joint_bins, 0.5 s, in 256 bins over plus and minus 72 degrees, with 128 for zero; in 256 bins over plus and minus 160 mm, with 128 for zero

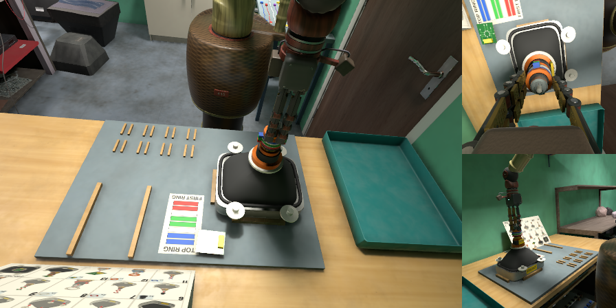R joints -17 19 22 85 0 53 107, 620 179 1041, 0 0 -100, -100 1 0, 47. Torso joints 253. Base. Camera 1040 96 1400, -66 -1 -75, -13 99 10

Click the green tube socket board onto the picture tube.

128 128 128 128 128 128 128 111 128 128 128 128
